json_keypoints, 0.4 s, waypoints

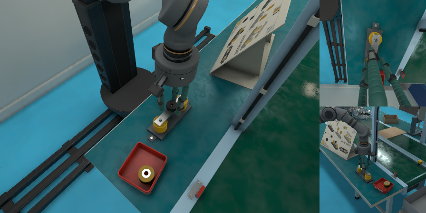R 560 -284 832, 0 0 -100, 63 78 0, 44. Camera 742 -566 1299, -36 45 -82, 77 64 1
{"arm": {"points": [559.9, -283.5, 952.3, 539.6, -308.7, 832.5, 579.7, -259.1, 832.2]}}

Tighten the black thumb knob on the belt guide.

{"arm": {"points": [560.2, -280.7, 952.5, 566.2, -312.9, 832.7, 554.3, -250.2, 832.3]}}
